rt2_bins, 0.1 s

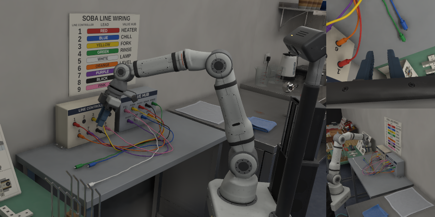R 645 -63 158, 38 15 -91, -38 92 -1, 23. Base. Camera 436 1271 681, -3 -95 -32, -100 0 9

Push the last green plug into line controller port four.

0 136 143 121 128 128 138 201 128 128 128
